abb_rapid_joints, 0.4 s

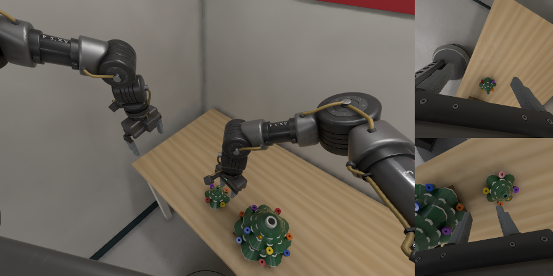R joints 86 -4 -117 88 -63 -3 42, 457 0 171, 0 0 -100, 65 76 0, 47. L joints 114 38 -127 110 -64 11 49, 501 300 338, 0 0 -100, 94 -34 0, 110. Torso joints 939. Base. Camera 128 15 814, 66 13 -74, 19 -98 0
T_ROB_R: MoveAbsJ [85.9,-3.8,-116.9,88.0,-63.3,-2.9,42.5], vmax, fine, tool0;
T_ROB_R: g_MoveTo 47.3;
T_ROB_L: MoveAbsJ [114.3,37.6,-126.6,109.9,-63.7,10.9,48.7], vmax, fine, tool0;
T_ROB_L: g_MoveTo 110.0;
Set_torso [938.9];
Set_base [0.0,0.0,0.0];

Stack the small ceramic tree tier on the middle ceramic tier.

T_ROB_R: MoveAbsJ [79.0,-13.0,-121.3,63.8,-59.2,2.2,31.0], vmax, fine, tool0;
T_ROB_L: MoveAbsJ [114.3,37.5,-126.5,110.0,-63.8,10.9,48.9], vmax, fine, tool0;
